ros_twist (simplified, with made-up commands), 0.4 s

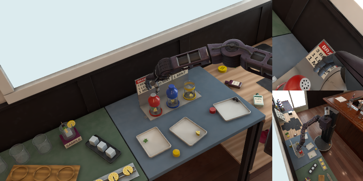R 675 23 150, 0 0 -100, 100 -7 0, 41, tips 13 13 104, 20 66 105, 5 66 105, -8 34 55, -18 33 50. Base. Camera -58 633 966, 63 -44 -64, -66 -74 -14

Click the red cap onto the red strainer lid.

twist: {linear: {x: -0.084, y: -0.175, z: 0.033}, angular: {x: 0.01, y: -0.01, z: -0.14}}
gripper: {position: 0.041}
thumb: {thumb_x: 0.000, thumb_y: 0.000, thumb_z: 0.000}
index: {index_x: 0.000, index_y: 0.000, index_z: 0.000}
middle: {middle_x: 0.000, middle_y: 0.000, middle_z: 0.000}
ring: {ring_x: 0.000, ring_y: 0.000, ring_z: 0.000}
little: {little_x: 0.000, little_y: 0.000, little_z: 0.000}
cmd_vel: {linear: {x: 0.000, y: 0.000}, angular: {z: 0.000}}
